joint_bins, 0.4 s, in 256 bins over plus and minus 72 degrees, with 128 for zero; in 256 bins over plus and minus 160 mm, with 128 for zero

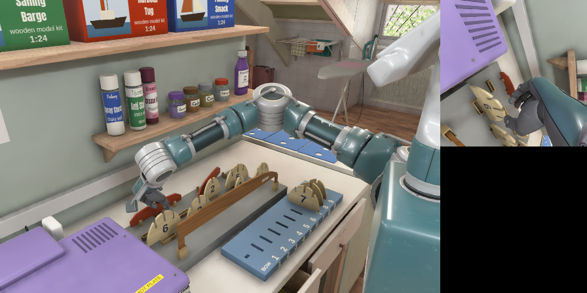R joints 104 19 -111 83 67 -87 60, 629 -87 162, -16 -48 -86, 99 -9 -13, 24, tips 15 27 124, 21 66 125, 4 66 125, -12 67 121, -28 69 110. Torso joints 738. Base. Camera 146 503 686, 41 -81 -42, -89 -45 0

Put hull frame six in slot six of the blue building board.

127 128 128 128 128 128 128 65 128 128 128 128 128 128 128 128 128 128 128 128 128 128 128 128 128 128 128
